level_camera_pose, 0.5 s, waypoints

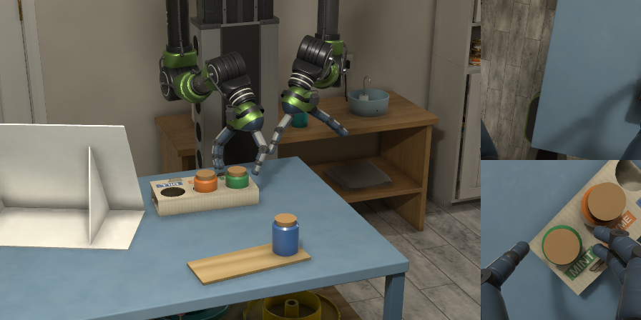R -15 719 1753, -18 90 -39, -91 0 43, 76, tips 0 -47 145, 12 46 147, -12 46 146. L 161 714 1862, 20 94 -28, -91 7 -41, 126, tips 0 102 127, 12 -103 129, -12 -102 129. Base. Camera 807, 0 37 93, 100 1 0
R496680688482590461409500543076t500500500i500500500m500500500 L540678715520594472409507459126t500500500i500500500m500500500 B500500500

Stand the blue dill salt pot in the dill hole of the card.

R504667667482591462410500543076 Lt500501500
